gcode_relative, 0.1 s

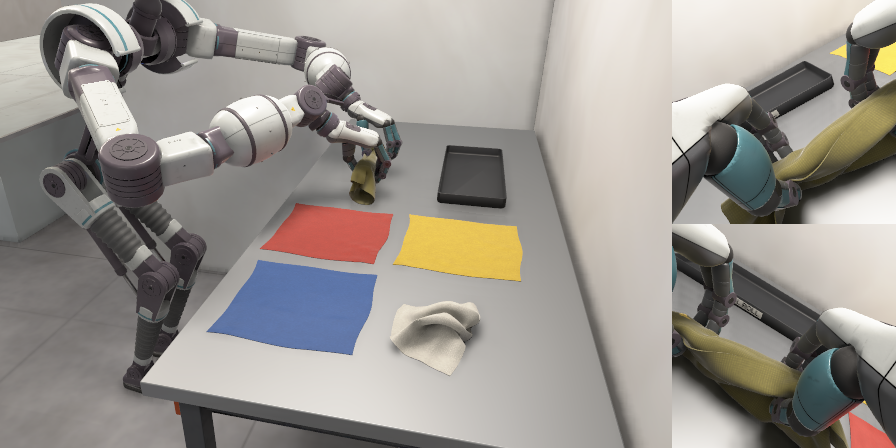R 793 -107 911, 17 15 -97, 97 15 20, 16, tips 22 42 152, 30 76 154, 6 80 155. L 798 32 911, 18 -17 -97, -98 9 -20, 27, tips 21 -32 154, 30 -80 155, 5 -79 155. Base. Camera 1040 -1446 1435, -22 87 -44, 97 24 0

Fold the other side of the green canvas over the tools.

T1 G91 G1 X1.1 Y0.0 Z-3.8 A-0.1 B1.8 C0.0 S1.0
T1 M100 (thumb) -0.2 -1.3 0.7
T2 G91 G1 X1.2 Y0.2 Z-4.5 A0.0 B1.9 C-0.2 S13.2
